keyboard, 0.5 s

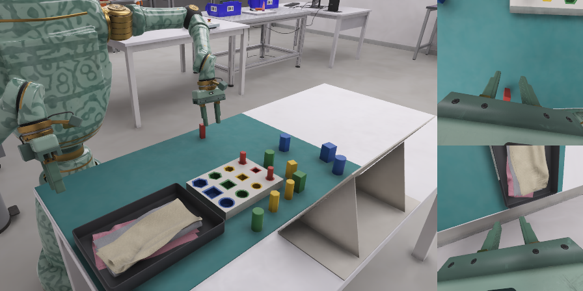R -371 460 620, 23 94 -25, 62 -34 -71, 39. L -19 516 1096, 13 97 -22, -88 1 -48, 40. Base. Camera 1367, 1 49 87, 100 -1 0

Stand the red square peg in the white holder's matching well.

L> a34 f3 w47 i2 e3 j1
